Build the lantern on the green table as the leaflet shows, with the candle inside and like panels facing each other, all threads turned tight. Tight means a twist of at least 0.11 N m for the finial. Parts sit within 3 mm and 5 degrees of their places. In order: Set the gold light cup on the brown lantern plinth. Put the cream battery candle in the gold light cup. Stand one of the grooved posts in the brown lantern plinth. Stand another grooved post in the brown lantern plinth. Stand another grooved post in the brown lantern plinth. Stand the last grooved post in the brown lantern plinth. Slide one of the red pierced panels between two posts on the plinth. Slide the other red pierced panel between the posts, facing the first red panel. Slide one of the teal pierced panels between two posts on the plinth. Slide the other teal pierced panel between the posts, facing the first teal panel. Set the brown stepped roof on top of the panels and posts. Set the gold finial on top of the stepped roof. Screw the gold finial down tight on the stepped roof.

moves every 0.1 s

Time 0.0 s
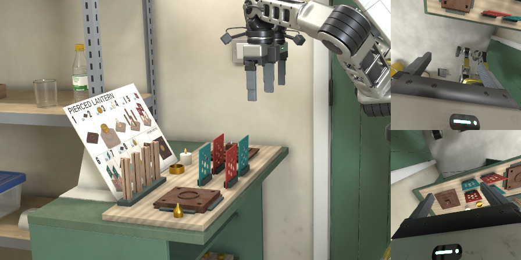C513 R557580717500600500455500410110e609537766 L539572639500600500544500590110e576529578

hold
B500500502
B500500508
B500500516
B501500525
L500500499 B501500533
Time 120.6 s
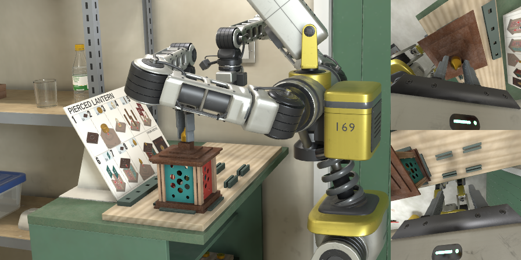C513 R523595694500600500538500593059e564538754 L491601652500600500443500582035e474551583

L500500500500450500500
L500500500500466500500
L500500500500486500500
hold
L500500500500500500465
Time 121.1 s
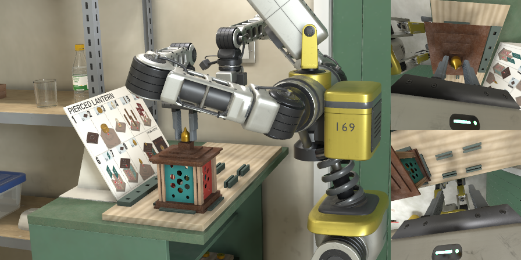C513 R523595694500600500538500593059e564538754 L491601653500600500415500553035e475549582

hold
hold
hold
L500500500500502500500
L500500500500519500500e500500499
L500500500500541500500
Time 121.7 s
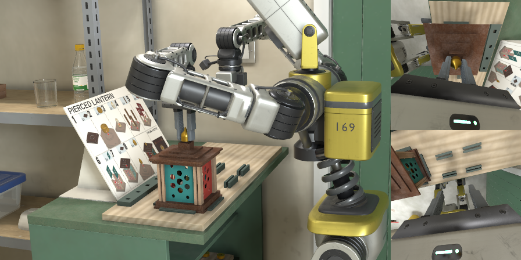C513 R523595694500600500538500593059e564538754 L491601653500600500422500562024e475549582

L500500500500553500500
L500500500500555500500
L500500500500556500500
L500500500501556500500e498508502
L500500500500556500500
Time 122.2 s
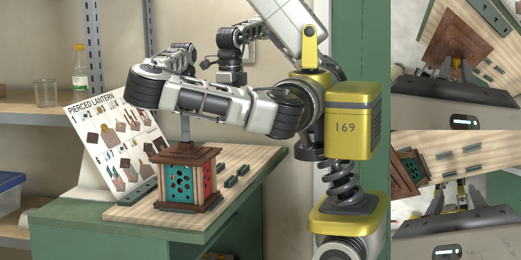C513 R523595694500600500538500593059e564538754 L491601653500600500510500599024e473554583

L500500500500556500500
L500500500500556500500
L500500500500556500500e498507501
L500500500500556500500
L500500500500556500500
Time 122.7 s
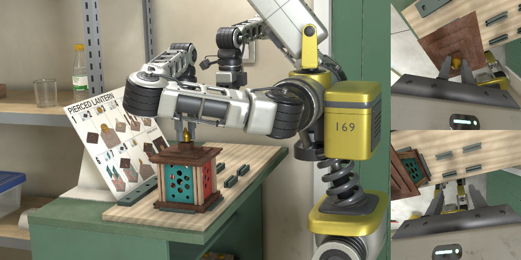C513 R523595694500600500538500593059e564538754 L491601652500600500591500542024e472559584

L500500500500557500500
L500500500500557500500
L500500500500556500500e500502502
L500500500500556500500e501495498
L500500500500556500500
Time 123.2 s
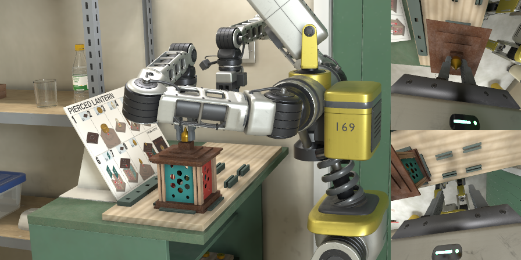C513 R523595694500600500538500593059e564538754 L491601652500600500582500443024e471561585

L500500500500556500500e500501501
L500500500500556500500e501496500
L501500500500556500500e501495499
L501500500500556500500
L500500500500556500500e499504500
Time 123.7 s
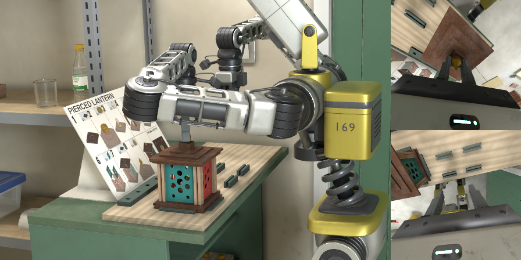C513 R523595694500600500538500593059e564538754 L491601653500600500493500400024e471562585

L500500500500556500500e501496500
L500500500500556500500
L500500500500556500500
L500500500500557500500e499507504
L500500500500557501500
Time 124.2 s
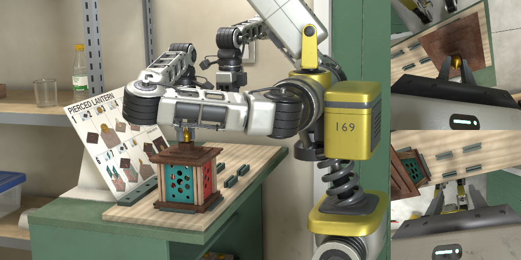C513 R523595694500600500538500593059e564538754 L491601653500600500411500455024e471563585

L500500500500555500500
L500500500500537500500
L500500500500515500500
hold
hold
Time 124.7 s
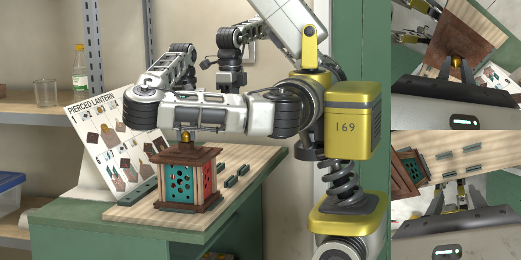C513 R523595694500600500538500593059e564538754 L491601653500600500400500508024e471566586

L500500500500500500510
L500500500500500500509
hold
hold
L500500500500492500500
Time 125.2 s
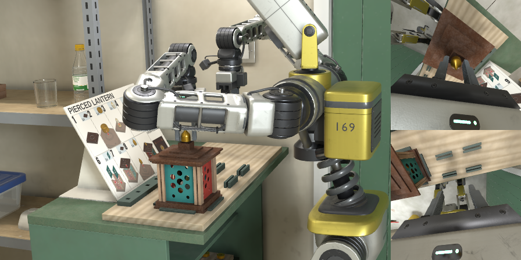C513 R523595694500600500538500593059e564538754 L491601653500600500400500506033e471566586

L500500500500471500500e501493497
L500500500500453500500
L500499500500445500500
L500500500500444500500
L500500500500444500500e502490497
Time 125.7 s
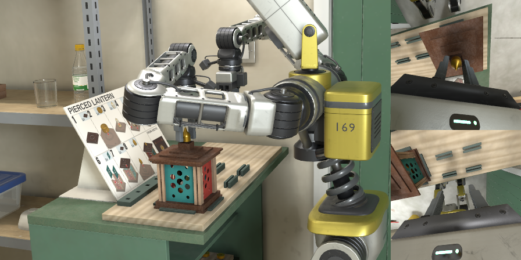C513 R523595694500600500538500593059e564538754 L491601653500600500432500427033e471562585

L500500500500445500500
L500499500500445500500
L500500499500444500500
L500500500500444500500e502490497
L500500500500444500500
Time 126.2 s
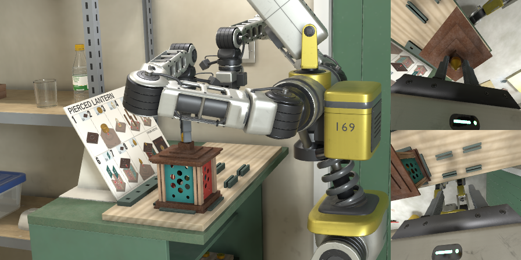C513 R523595694500600500538500593059e564538754 L491601653500600500527500404033e472558584

L499500500500444500500
L500500500500445500500e503490498
L500500500500445500500
L500500500500445500500
L500500500500444499500e503491498
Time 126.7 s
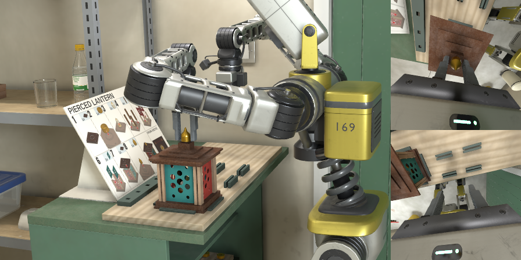C513 R523595694500600500538500593059e564538754 L491601652500600500596500473033e474553583

L500500500500444499500
L500500500500444500500e504488498
L500500500500445500500
L500500500500445500500
L500500500500444500500e505489498
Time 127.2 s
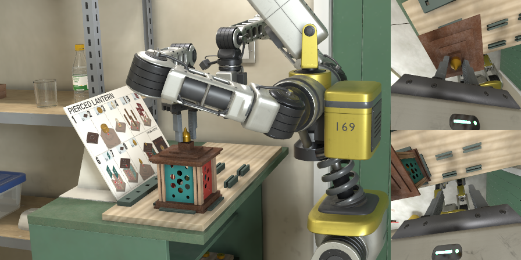C513 R523595694500600500538500593059e564538754 L491601652500600500580500561033e476547582

L500499500500444500500
L500499500500445500500
L500500500500445500500e505488499
L500500500500444500500
L501500500500444500500
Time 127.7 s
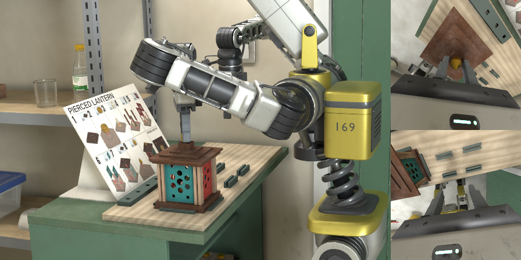C513 R523595694500600500538500593059e564538754 L491601652500600500489500599033e479541582

L500500500500445500500e507487499
L500500500500445500500
L500500500501453500500
L500500500501474500500
L500500499500492500500
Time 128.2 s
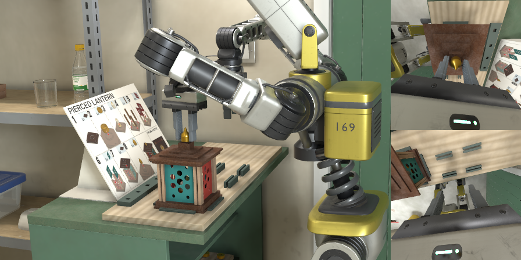C513 R523595694500600500538500593059e564538754 L491601652500600500418500558033e481536581

L500500500
L500500500500500500467
hold
hold
hold
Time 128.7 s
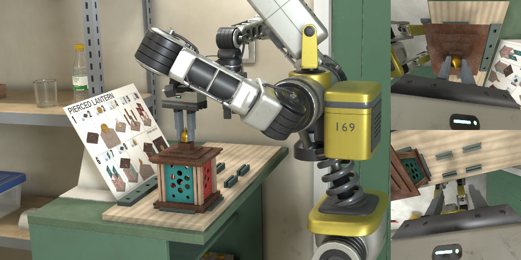C513 R523595694500600500538500593059e564538754 L491601652500600500418500558023e481536581

L500500500500509500500
L500500500500530500500e497505500
L500500500500548500500
L500500500500555500500
L500500500500556500500e494512501
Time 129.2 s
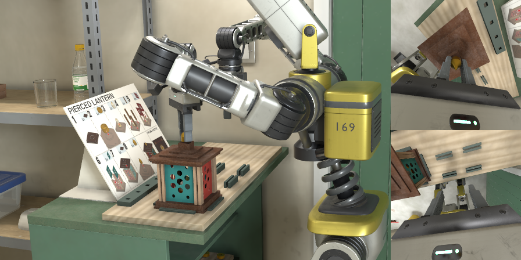C513 R523595694500600500538500593059e564538754 L491601652500600500465500594023e479540581

L500500500500556500500
L500500500500556500500
L500500500500556500500e495511501
L500500500500556500500
L500500500500556500500
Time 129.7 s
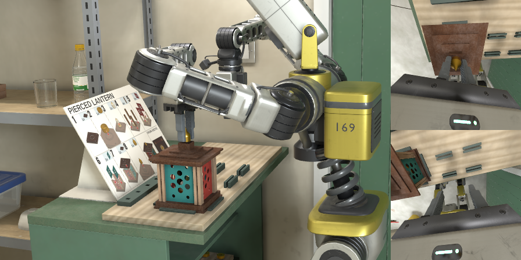C513 R523595694500600500538500593059e564538754 L491601652500600500562500578023e476546582

L500500500500556500500e496509501
L500500500500556500500
L500500500500556500500
L500500500500556500500
L500500500500556500500e497508502
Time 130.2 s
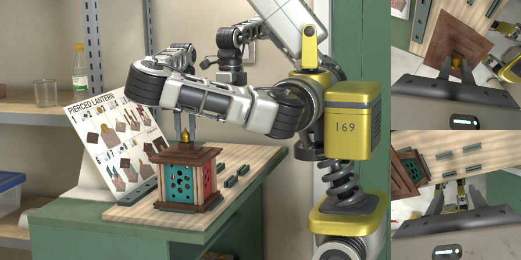C513 R523595694500600500538500593059e564538754 L491601652500600500597500476023e474552582

L500500500500556500500
L500500500500556500500
L500500500500557500500e498508502
L500500500500557500500
L501500500500556500500
